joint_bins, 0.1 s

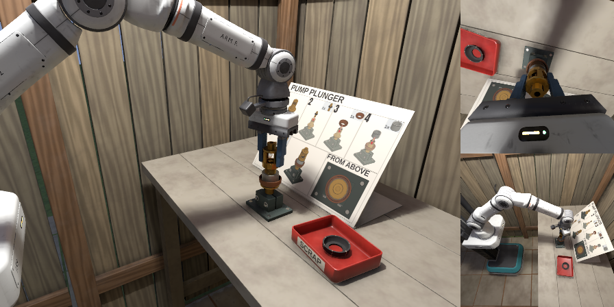R joints 4 48 68 0 64 -24, 729 -51 143, 0 0 -100, -34 94 0, 41. Torso joints 502. Camera 304 -634 463, 43 81 -39, 88 -47 -1

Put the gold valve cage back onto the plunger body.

128 129 128 128 127 128 69 128
